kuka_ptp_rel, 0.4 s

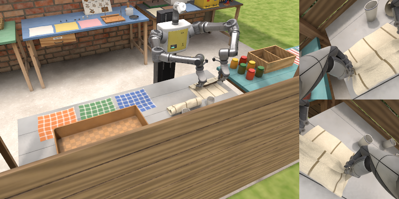R joints 83 44 -70 74 -101 80 -132, 684 -97 73, -34 0 -94, 94 1 -34, 0, tips 18 45 135, 26 56 136, 5 55 135, -11 51 131. L joints 104 45 -109 75 -75 58 -133, 685 112 73, -34 0 -94, -94 -1 34, 0, tips 18 -45 134, 24 -59 134, 8 -56 136, -11 -52 132. Torso joints 566. Base. Camera 1966 -1145 1188, -71 33 -62, 42 91 0

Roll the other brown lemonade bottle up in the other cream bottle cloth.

R: PTP_REL {A1 -1.14, A2 -1.79, A3 -0.57, A4 -3.59, A5 -0.59, A6 -1.67, A7 -2.01}
L: PTP_REL {A1 -2.38, A2 -1.78, A3 0.22, A4 -3.52, A5 -0.02, A6 -0.84, A7 -1.79}
